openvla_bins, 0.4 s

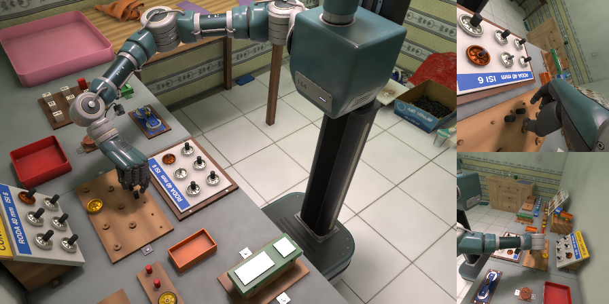R -242 89 910, -5 91 42, 95 17 -27, 19, tips 15 23 124, 15 70 126, 6 44 74, -10 40 66, -21 39 59. Base. Camera 765, 0 -70 -71

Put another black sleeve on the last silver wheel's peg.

128 138 139 128 130 129 19 128 132 128 128 122 128 128 128 128 128 128 128 128 128 128 128 128 128
